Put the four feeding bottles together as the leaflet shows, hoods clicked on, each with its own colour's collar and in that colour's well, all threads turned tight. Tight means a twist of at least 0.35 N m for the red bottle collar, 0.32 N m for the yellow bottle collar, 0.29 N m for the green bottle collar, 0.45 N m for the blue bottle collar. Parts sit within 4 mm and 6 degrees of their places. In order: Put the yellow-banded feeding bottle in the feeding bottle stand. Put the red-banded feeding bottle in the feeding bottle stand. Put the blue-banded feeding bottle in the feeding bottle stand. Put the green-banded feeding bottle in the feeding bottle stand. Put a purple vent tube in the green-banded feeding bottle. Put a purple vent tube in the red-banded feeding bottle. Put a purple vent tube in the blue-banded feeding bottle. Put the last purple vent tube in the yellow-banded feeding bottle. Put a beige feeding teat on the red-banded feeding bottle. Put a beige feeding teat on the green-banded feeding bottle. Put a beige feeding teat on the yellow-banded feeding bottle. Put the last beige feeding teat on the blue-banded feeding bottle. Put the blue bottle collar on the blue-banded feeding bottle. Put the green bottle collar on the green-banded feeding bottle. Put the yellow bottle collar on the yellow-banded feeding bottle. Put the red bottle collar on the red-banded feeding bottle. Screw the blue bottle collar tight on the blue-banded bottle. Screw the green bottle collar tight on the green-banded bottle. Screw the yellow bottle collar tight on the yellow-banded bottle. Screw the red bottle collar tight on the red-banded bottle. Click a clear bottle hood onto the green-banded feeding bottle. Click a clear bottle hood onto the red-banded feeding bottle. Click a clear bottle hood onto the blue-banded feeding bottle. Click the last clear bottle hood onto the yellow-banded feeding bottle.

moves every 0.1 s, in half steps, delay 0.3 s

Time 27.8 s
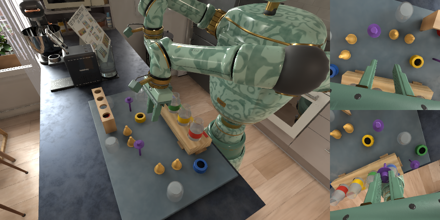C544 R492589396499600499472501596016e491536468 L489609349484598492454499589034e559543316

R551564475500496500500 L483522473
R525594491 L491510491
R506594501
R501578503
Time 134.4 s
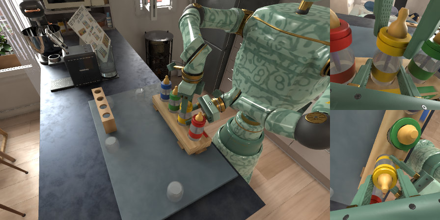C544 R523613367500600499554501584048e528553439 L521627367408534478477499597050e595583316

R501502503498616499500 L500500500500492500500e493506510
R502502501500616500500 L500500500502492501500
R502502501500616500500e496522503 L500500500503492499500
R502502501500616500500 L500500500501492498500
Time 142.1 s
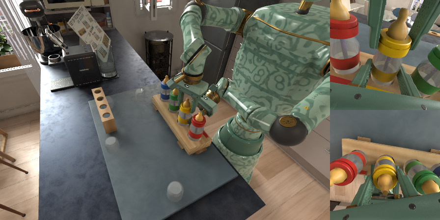C544 R523614367500600499425501566048e529550438 L521627367421535450446498584050e592597328

R500502500498612499500 L500500500500498500500
R502502501498614499500e494518503
R502502501498614499500
R501502498498614499500
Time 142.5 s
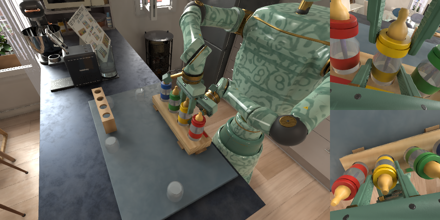C544 R523614367500600499467501594048e529551439 L521627367421534450446498584050e592597328

R501502498498612499500
R503502499498612499500
R502502501496614498500
R503502499496614498500
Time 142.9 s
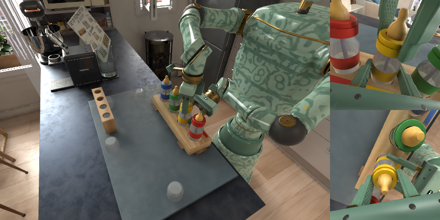C544 R523614367500600499546501589048e529553439 L521627367421534449445498584050e592598328

R503502499498614499500
R503502499498612499500
R503502499498612499500
R503502499498614499500e495524504
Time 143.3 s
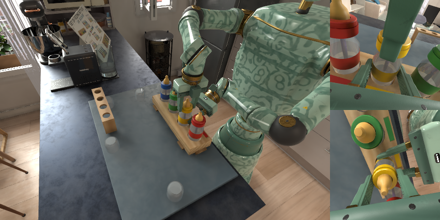C544 R523614367500600499596500528048e528555439 L521627367421534449445498584050e592598328

R503502499498612499500
R503502499498612499500
R503502499498614499500
R503502499498612499500
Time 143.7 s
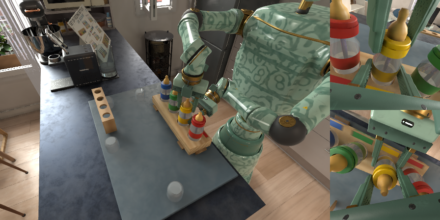C544 R523614367500600499587500450048e528558439 L521627367421534449445498584050e592598328

R503502499498614499500
R504502500498612499500
R505500498498612499500
R505500498498614499500
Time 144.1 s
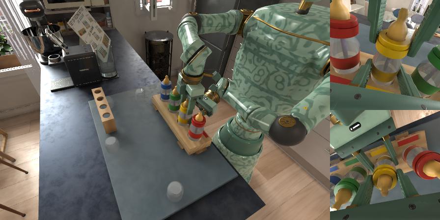C544 R523614367500600499524499403048e527561439 L521627367421534449445498584050e592598328

R505500498498614499500e501528498
R505500498498612499500
R505500498498612499500
R505500498498614499500
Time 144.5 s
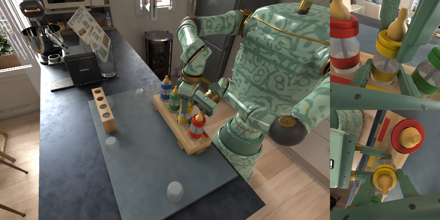C544 R523614367500600499447499415048e527564439 L521627367421534449445498584050e592598328

R505500498498614499500
R505500498498614499500
R505500498498612499500
R505500498498596499500e505528496
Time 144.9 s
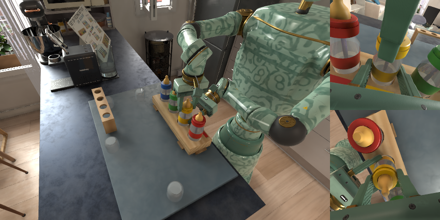C544 R522614367499600499402499480048e527569438 L521627367421534449445497584050e592598328

R505500498499572497500
R504500497497548496500
R505500498497526496500 L500500500
hold
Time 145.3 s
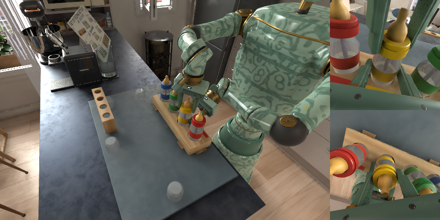C544 R523614367499600499414499551048e528573437 L521627367420534451447497585050e592597327

hold
R505500498499506497520 L500500500500496500514
hold
R504500500
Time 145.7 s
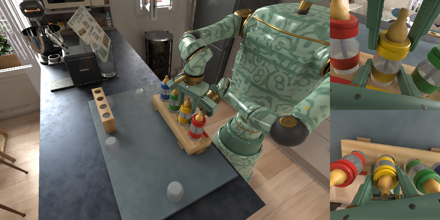C544 R522614367499600499426500567048e529578437 L521627367420534451447498585050e592597327

hold
R500500500500494500500 L504498502
R500498500500456500500 L519498512
R500498500500416500500 L537498524
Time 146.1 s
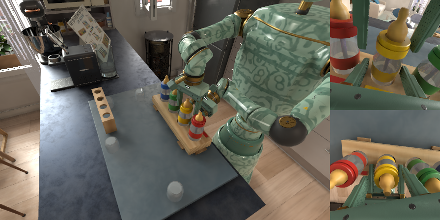C544 R523614367500600499427501569068e529578436 L521627367421534450446498584064e592598328

R499498502500396500500e491464509 L549498528500504500500e528552508
R499498502500394500500 L552500518500508500500e539550495
R502498501500394500500 L545500487500516500500e543514457
R502500501500394500500 L535500458500524500500e540462419
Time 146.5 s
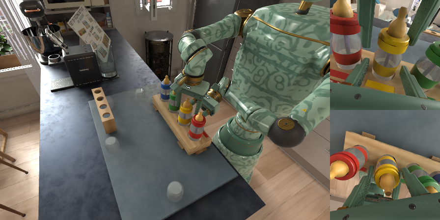C544 R523614367500600499410501544068e529576437 L525627369421534449445498584064e593602329

R500500500500392500500 L528500442499528502500e541426404
R498498499500392500500 L526500441499530502500e546414407
R499498502499392502500 L528498442498530499500e556414414
R501500503499394502500 L527500444499528497500e562418424
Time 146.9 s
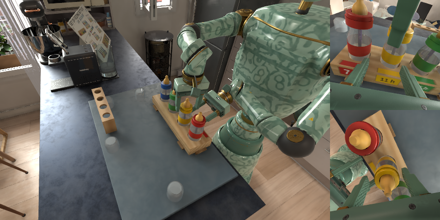C544 R523614367501600499405500469068e527570438 L534627367416535459455498589064e601604321

R502498501500394500500 L513500453500522500500e553432446
R500498500500394500500 L497500462500516500500
R500498500500392500500 L477498475
R499500502500392500500 L463498485
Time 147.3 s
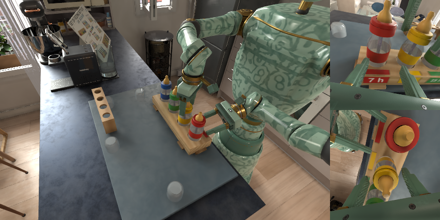C544 R523614367500600498454499411068e527566439 L539627356409534477475499597064e612587303

R500498500500392500500 L461500493
R499498502499392502500 L467500494
R502498501499394502500 L479498496e487488504
R502498501500394500500 L489498499500502500475
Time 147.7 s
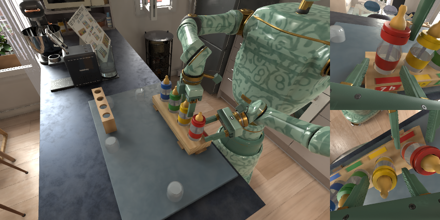C544 R523614367501600499529499404068e527562439 L536627350407534483482499598064e616580299

R500498500500392500500
R500498500500392500500 L500498500500500500500
R502500501502392501500
R503498495499398502500
